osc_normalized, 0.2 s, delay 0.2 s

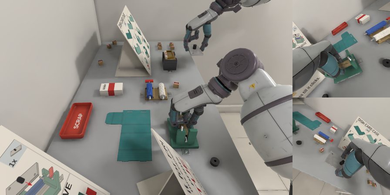R 722 -242 152, 0 0 -100, 93 36 0, 32, tips 23 22 153, 22 92 154, 9 56 78. L 678 168 47, -1 0 -100, -91 -41 1, 8, tips 22 -38 153, 24 -79 155, 9 -54 91. Camera 652 580 482, 28 -73 -63, -93 -36 -1

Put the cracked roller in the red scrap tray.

[0.000, 0.000, 0.000, 0.000, 0.000, 0.000, 0.72, 0.000, 0.000, 0.000, 0.000, 0.000, 0.000, 0.000, 0.000, 0.000, -0.004, -0.001, 0.036, 0.000, 0.000, 0.000, 1.00, 0.000, 0.000, 0.000, 0.000, 0.000, 0.000, 0.000, 0.001, -0.017]
